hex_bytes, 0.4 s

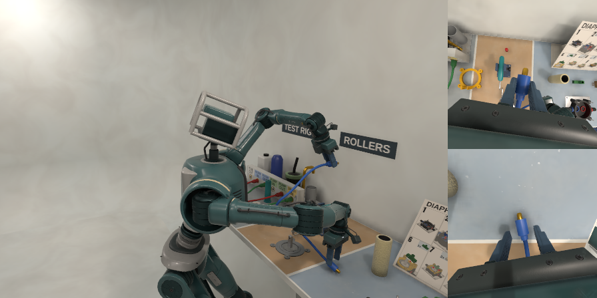R 435 669 992, -2 100 2, -77 -1 -64, 46. L 469 336 1192, 45 88 14, 30 0 -95, 25. Base. Camera 718, 0 23 97, 100 -1 0

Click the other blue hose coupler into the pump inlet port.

8088028E4800800800940800800800800800800FFF800800800
